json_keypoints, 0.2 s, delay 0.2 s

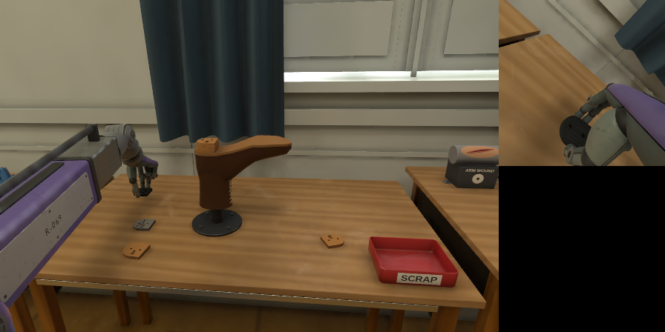R 753 136 76, 0 0 -100, 100 7 0, 41, tips 15 16 122, 24 72 123, 6 73 123, -8 28 67, -17 30 58. Camera -115 -392 513, 91 19 -36, 19 -98 -2
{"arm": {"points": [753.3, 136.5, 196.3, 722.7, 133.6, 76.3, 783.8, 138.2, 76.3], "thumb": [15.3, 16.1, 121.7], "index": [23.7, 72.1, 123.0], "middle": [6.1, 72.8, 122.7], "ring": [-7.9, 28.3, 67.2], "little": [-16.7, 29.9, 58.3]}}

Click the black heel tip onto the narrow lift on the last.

{"arm": {"points": [746.8, 96.0, 308.1, 723.7, 93.7, 188.1, 769.9, 96.8, 188.0], "thumb": [16.3, 30.0, 119.2], "index": [22.5, 64.8, 122.0], "middle": [6.0, 66.0, 120.9], "ring": [-7.8, 28.5, 62.7], "little": [-16.0, 31.5, 57.4]}}
